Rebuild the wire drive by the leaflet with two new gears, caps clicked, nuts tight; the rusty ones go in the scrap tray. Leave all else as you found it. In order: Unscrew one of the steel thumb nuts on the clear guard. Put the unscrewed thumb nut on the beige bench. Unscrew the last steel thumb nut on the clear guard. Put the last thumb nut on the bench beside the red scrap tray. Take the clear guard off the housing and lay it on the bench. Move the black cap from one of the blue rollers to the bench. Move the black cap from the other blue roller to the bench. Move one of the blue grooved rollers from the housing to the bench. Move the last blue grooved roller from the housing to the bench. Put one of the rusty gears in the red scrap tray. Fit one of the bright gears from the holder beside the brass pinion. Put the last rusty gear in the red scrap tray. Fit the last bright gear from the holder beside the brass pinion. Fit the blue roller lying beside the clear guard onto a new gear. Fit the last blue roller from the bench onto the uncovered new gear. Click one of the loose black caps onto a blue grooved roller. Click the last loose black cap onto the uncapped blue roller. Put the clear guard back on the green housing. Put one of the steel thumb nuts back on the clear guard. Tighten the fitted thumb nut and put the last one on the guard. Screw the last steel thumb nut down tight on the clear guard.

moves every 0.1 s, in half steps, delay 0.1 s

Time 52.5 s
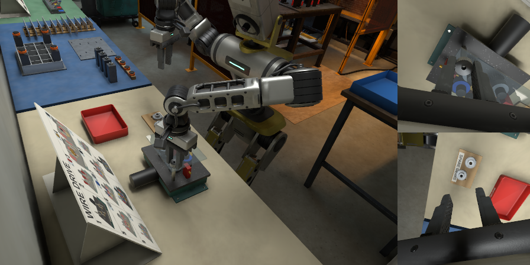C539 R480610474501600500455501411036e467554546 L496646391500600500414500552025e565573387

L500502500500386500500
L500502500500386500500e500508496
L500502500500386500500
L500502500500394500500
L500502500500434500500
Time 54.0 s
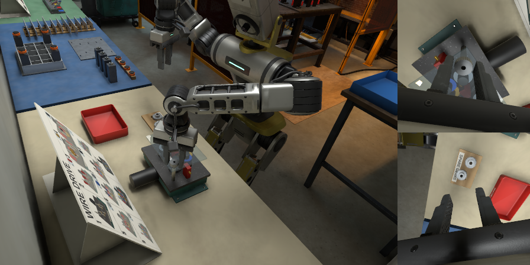C539 R480610475501600500455501411036e467554545 L496647391500600500406500535032e566577385

L500500500500614500500
L500500500501612498500e502514494
L498500499500612500500
L500500500500614500500e500512496
L500500500500614500500
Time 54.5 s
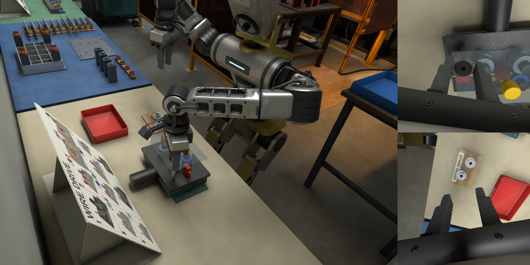C539 R480610474501600500455501411036e467554545 L495646391500600500483500599032e566582383

L500500500500614500500e500512496
L500500500500614500500
L500500500500612500500
L500500500500612500500e499510497
L500500500500614500500
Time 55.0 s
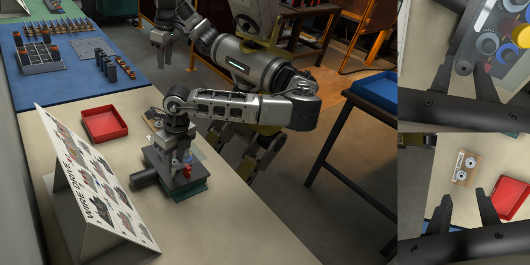C539 R480610474501600500455501411036e467554545 L495646391500600500577500564032e567586382

L500500500500614500500
L500502500500614500500e499510497
L500500500500612500500
L500500500500612500500
L500500500500598500488e501506498
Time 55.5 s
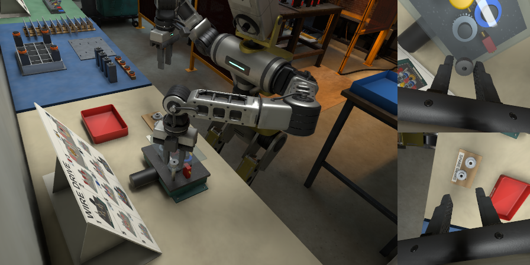C539 R480610474501600500455501411036e467554545 L495646391500600500594500465032e567588381

L500500500500522500500
L500500500500438500500
L499500502500394500500e501490503
L499500502500386500500
L499500502500386500494e500486504
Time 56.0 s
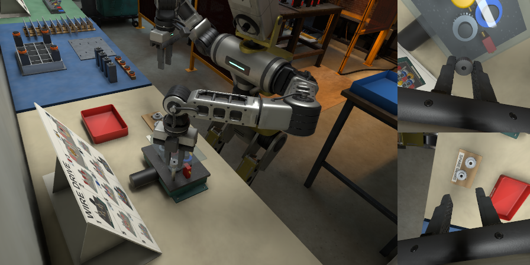C539 R480610474501600500455501411036e467554545 L496646390500600500599500488025e567588381

L499500502500386500500
L499500502500386500500
L499500502500386500500e500486504
L499500502500388500500
L499500502500388500500
